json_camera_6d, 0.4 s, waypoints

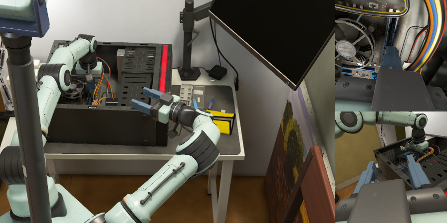R -87 -45 1732, -87 -34 37, 50 -57 65, 60. L -299 -90 2087, -1 71 71, 100 4 -3, 0. Camera 1411, 1 -74 -67
{"right": {"position": [-0.087, -0.045, 1.732], "rotation": [0.012, -0.744, -0.668, 0.502, -0.574, 0.647], "gripper": 0.060}, "left": {"position": [-0.299, -0.090, 2.087], "rotation": [0.046, -0.706, 0.706, 0.999, 0.037, -0.028], "gripper": 0.000}}

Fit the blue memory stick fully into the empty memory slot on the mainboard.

{"right": {"position": [-0.088, -0.045, 1.732], "rotation": [0.015, -0.745, -0.667, 0.504, -0.571, 0.648], "gripper": 0.060}, "left": {"position": [-0.299, -0.075, 2.101], "rotation": [0.046, -0.707, 0.706, 0.999, 0.037, -0.028], "gripper": 0.000}}
